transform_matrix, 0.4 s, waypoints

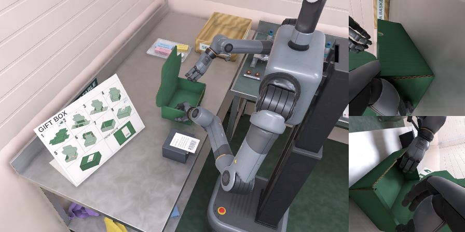R 474 -209 116, 59 -1 -80, 1 100 -1, 35, tips 16 20 123, 26 71 125, 6 73 124, -15 71 121. L 469 18 28, 69 12 -71, -17 99 0, 6, tips 13 -35 122, 24 -55 123, 6 -60 122, -14 -59 120. Base. Camera 125 924 1099, 25 -63 -74, -93 -37 0
right matrix: -0.804 0.007 0.594 0.474 0.000 1.000 -0.011 -0.209 -0.594 -0.009 -0.804 0.116; gripper: 0.035; thumb: 0.016 0.020 0.123; index: 0.026 0.071 0.125; middle: 0.006 0.073 0.124; ring: -0.015 0.071 0.121
left matrix: -0.702 -0.167 0.692 0.469 -0.121 0.986 0.115 0.018 -0.702 -0.003 -0.712 0.028; gripper: 0.006; thumb: 0.013 -0.035 0.122; index: 0.024 -0.055 0.123; middle: 0.006 -0.060 0.122; ring: -0.014 -0.059 0.120
base: 0.000 0.000 0.000

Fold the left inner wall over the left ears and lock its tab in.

right matrix: -0.944 0.022 0.328 0.474 0.020 1.000 -0.011 -0.229 -0.328 -0.004 -0.945 0.132; gripper: 0.050; thumb: 0.017 0.014 0.124; index: 0.027 0.079 0.125; middle: 0.006 0.080 0.125; ring: -0.015 0.080 0.121
left matrix: -0.694 -0.170 0.700 0.470 -0.118 0.985 0.123 0.021 -0.711 0.003 -0.704 0.024; gripper: 0.000; thumb: 0.015 -0.050 0.118; index: 0.024 -0.049 0.120; middle: 0.006 -0.060 0.123; ring: -0.014 -0.057 0.120
